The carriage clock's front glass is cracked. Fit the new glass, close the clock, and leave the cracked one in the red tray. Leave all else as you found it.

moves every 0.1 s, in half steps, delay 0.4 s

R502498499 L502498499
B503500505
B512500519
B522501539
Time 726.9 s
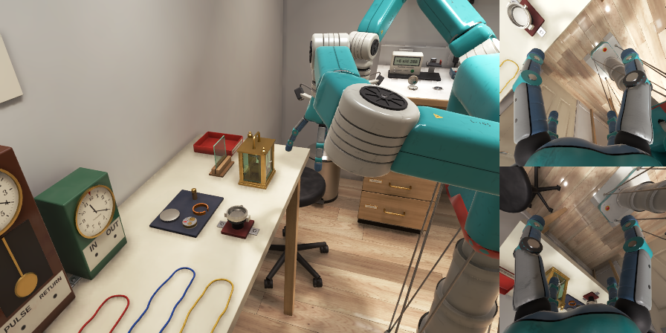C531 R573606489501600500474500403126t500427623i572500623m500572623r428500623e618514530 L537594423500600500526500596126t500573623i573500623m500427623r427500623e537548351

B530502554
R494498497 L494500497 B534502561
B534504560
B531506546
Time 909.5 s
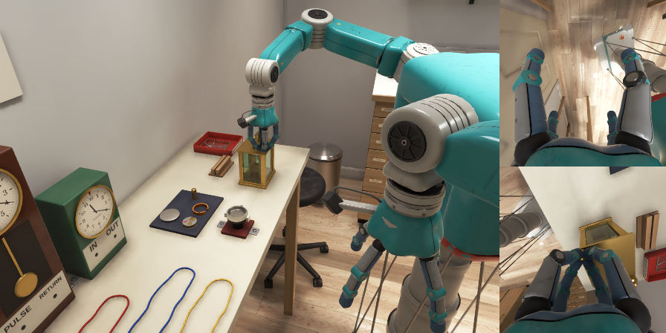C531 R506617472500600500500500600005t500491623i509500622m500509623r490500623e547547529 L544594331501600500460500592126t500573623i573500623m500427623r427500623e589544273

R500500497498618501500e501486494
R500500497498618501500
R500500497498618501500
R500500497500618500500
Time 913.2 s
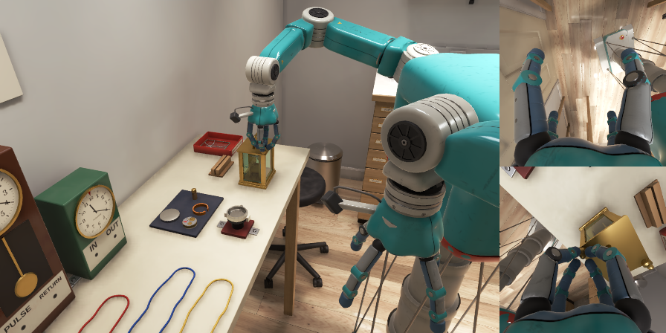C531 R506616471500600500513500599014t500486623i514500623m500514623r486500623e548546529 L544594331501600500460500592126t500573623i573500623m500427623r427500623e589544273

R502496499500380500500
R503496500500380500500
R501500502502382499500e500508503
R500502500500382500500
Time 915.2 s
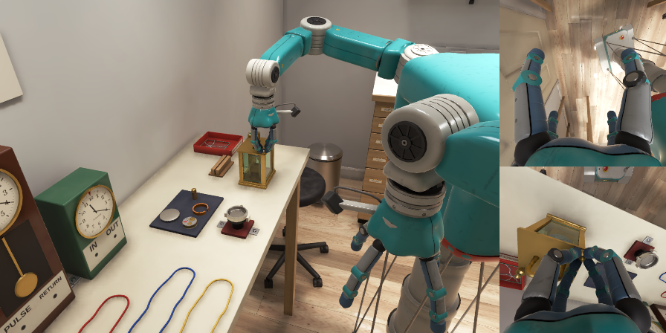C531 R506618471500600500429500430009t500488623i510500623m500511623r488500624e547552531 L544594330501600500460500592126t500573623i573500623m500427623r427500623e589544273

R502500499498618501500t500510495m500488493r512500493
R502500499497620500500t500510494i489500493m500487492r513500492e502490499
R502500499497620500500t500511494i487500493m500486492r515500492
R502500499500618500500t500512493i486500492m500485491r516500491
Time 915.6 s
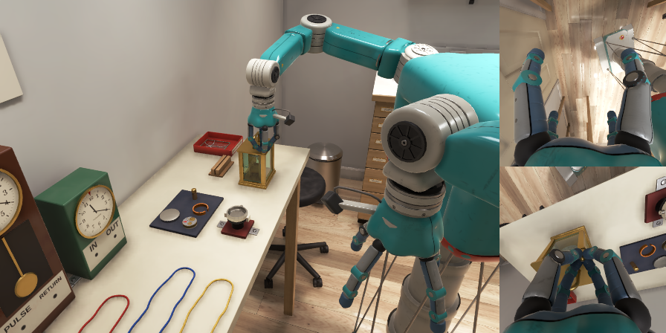C531 R506617471500600500400500501006t500490623i509500622m500509623r490500623e547551530 L544594330501600500460500592126t500573623i573500623m500427623r427500623e589544273

R502500499500618500500t500513493i485500491m500484491r517500490
R502500499500620500500t500514492i484500490m500483490r518500489e500490497
R502500499498620501500t500514491i482500488m500481488r519500487
R502500499498618501500t500515491i481499488r521499487
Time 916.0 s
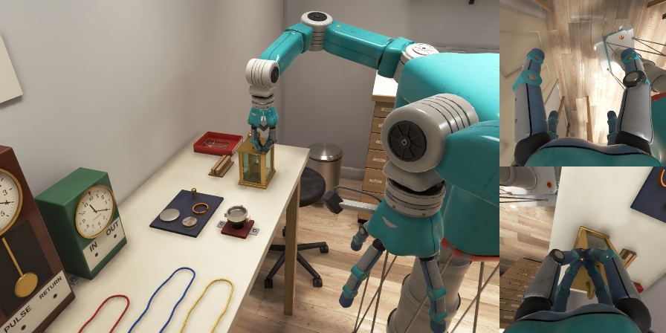C531 R506618471500600500438500578005t500491623i509500622m500509622r491500623e547549530 L544594331501600500460500592126t500573623i573500623m500427623r427500623e589544273

R500500497498618501500t500516490i480499487m500479486r522499486e499488493
R500500497500620500500
R500500497498620501500
R500500497498618501500
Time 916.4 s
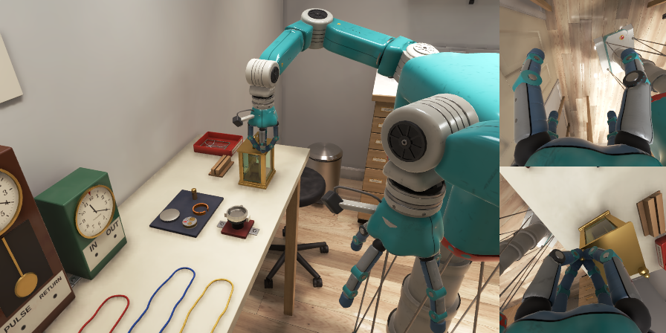C531 R506618472500600501511499599005t500491623i509500622m500509623r491500623e547547529 L544594331501600500460500592126t500573623i573500623m500427623r427500623e589544273

R500500497498618501500
R500500497500618500500e499486493
R500500497498618501500
R500500497498620501500
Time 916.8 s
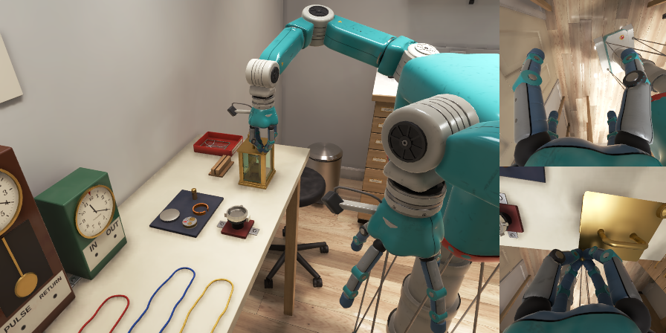C531 R506618472500600501590500544005t500491623i509500622m500509623r491500623e547545528 L545594331501600500460500592126t500573623i573500623m500427623r427500623e589544273

R500498497500620500500
R500500497500618500500e500484490
R500500497498618501500
R500498497498620501500
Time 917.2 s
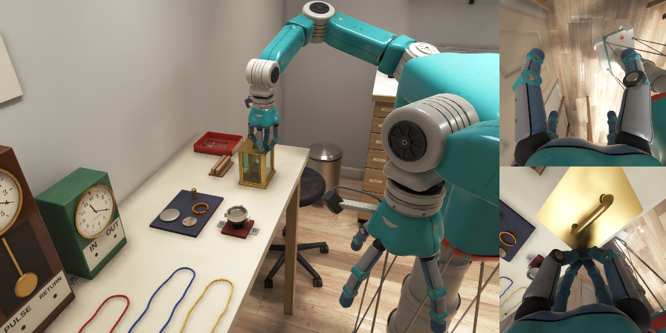C531 R507618471500600500591500459005t500491623i509500622m500509623r491500623e548542527 L545594331500600500460500592126t500573623i573500623m500427623r427500623e589544273

R502498499499612498500
R502498499500570500500
R502498499500526500500i480499486m500480487r521499486
hold
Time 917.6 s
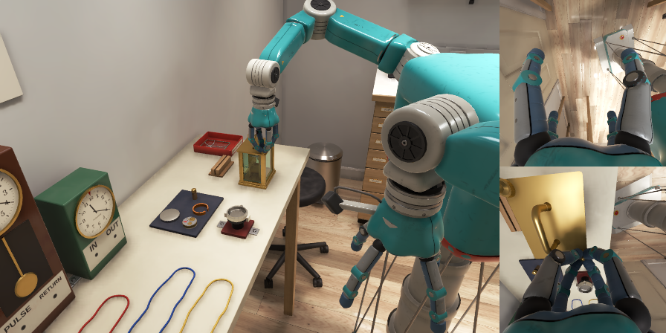C531 R507618471500600500525500403005t500491623i509500622m500508622r491500623e548539526 L545594330501600500460500592126t500573623i573500623m500427623r427500623e589544273

hold
Rt500509496i489499494m500490495r511499494
R502494499t500499500i499500500m500499500r501500500
R502476499t500499500i502500500m500502500r498500500
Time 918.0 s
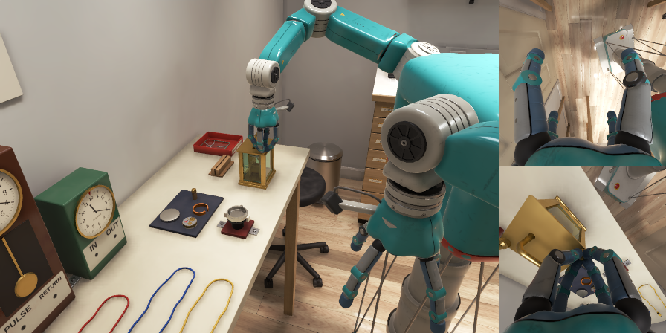C531 R506618471500600500473500404005t500490623i509500622m500508622r491500623e548538525 L544594330501600500460500592126t500573623i573500623m500427623r427500623e589544273

R506456501500494500500t500497500i503500500m500503500r497500500
R525438513500468500500t500497500i505500500m500505500r496500500
R551430526500442500500t500489499i512500500m500512500r488500500e548468539
R570428537500426500500t500482500i520500501m500520501r481500500
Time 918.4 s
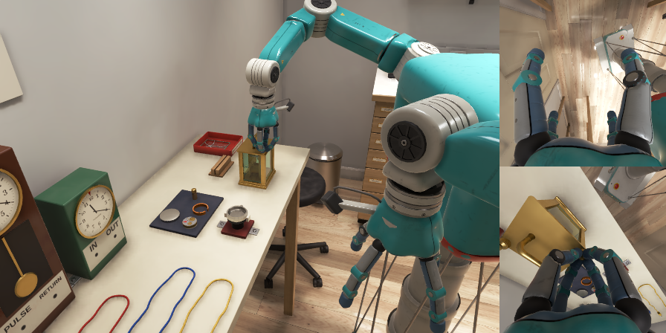C531 R506617471500600500472500404007t500489624i510500623m500509623r490500624e548538525 L544594331501600500460500592126t500573623i573500623m500427623r427500623e589544273

R583436542500420500500t500476500i526500501m500526501r475500500
R586444545500420500500t500479500i522500501m500523500r478500500
R582454543503426500500i514500500
R564466534502444499500
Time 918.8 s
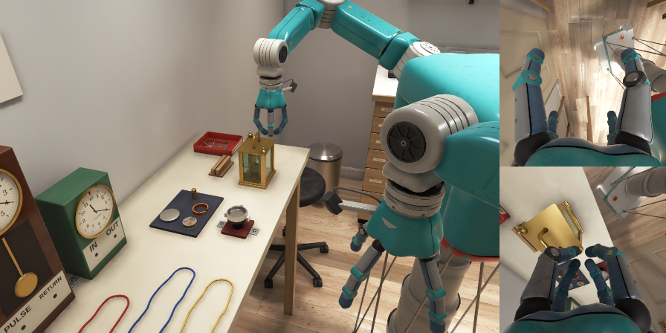C531 R512606474500600500495500400015t500485624i514500622m500513623r486500623e554532530 L544594330501600500460500592126t500573623i573500623m500427623r427500623e589544273

R546476523500466500500m500503500
R524488512500484500500
hold
R500498500
